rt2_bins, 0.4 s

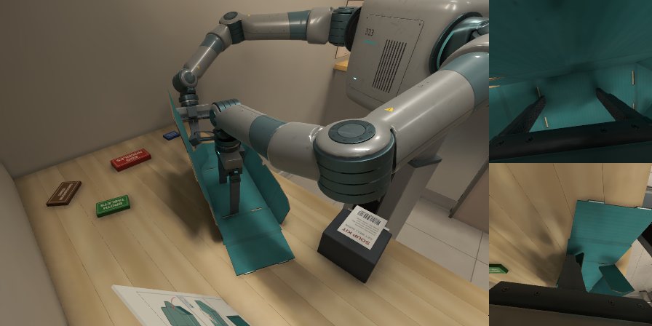R 623 -196 922, -3 56 -83, -100 2 4, 0. L 578 17 895, 0 0 -100, -3 -100 0, 127. Base. Camera 727 563 1405, -28 -77 -57, -94 33 2

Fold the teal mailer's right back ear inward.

0 120 168 127 149 77 127 254 128 128 128 128 128 128 1 128 128 128
